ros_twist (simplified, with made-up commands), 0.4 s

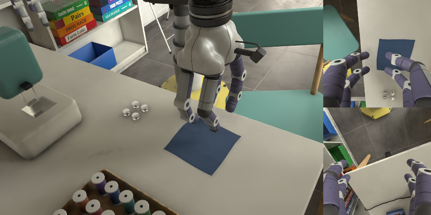R 649 -398 134, 0 0 -100, 53 85 0, 202, tips 29 -117 235, 29 116 235, -29 116 235, -29 -116 235. L 907 461 46, 1 0 -100, 98 -21 1, 54, tips 29 40 234, 29 -40 234, -29 -40 234, -29 40 234. Camera 1421 633 516, -66 -41 -64, -43 89 -13

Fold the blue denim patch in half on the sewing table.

right_twist: {linear: {x: 0.000, y: 0.000, z: 0.000}, angular: {x: 0.00, y: 0.00, z: 0.00}}
right_gripper: {position: 0.202}
right_thumb: {thumb_x: 0.000, thumb_y: 0.000, thumb_z: 0.000}
right_index: {index_x: 0.000, index_y: 0.000, index_z: 0.000}
right_middle: {middle_x: 0.000, middle_y: 0.000, middle_z: 0.000}
right_ring: {ring_x: 0.000, ring_y: 0.000, ring_z: 0.000}
left_twist: {linear: {x: 0.043, y: -0.002, z: -0.008}, angular: {x: -0.01, y: 0.02, z: -0.02}}
left_gripper: {position: 0.054}
left_thumb: {thumb_x: 0.000, thumb_y: 0.000, thumb_z: 0.000}
left_index: {index_x: 0.000, index_y: 0.000, index_z: 0.000}
left_middle: {middle_x: 0.000, middle_y: 0.000, middle_z: 0.000}
left_ring: {ring_x: 0.000, ring_y: 0.000, ring_z: 0.000}
